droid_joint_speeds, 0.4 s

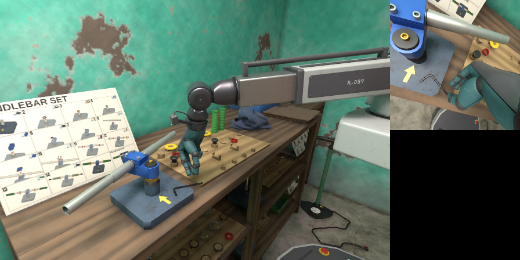R joints -61 83 134 -5 -79 62, 339 555 67, -51 3 -86, 86 0 -51, 16, tips 15 32 122, 24 63 123, 6 63 123, -8 31 78, -18 32 70. Torso joints 687. Base. Camera -169 892 433, 78 -52 -36, -55 -83 2

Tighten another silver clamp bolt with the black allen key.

[-0.04, -0.04, 0.013, -0.07, -0.05, 0.34, 0.83, 0.000, 0.000, 0.000, 0.000, 0.000, 0.000, 0.000, 0.000, 0.000, 0.000, 0.000, 0.000, 0.000, 0.000, 0.000, 0.000, 0.000, 0.000, 0.000]
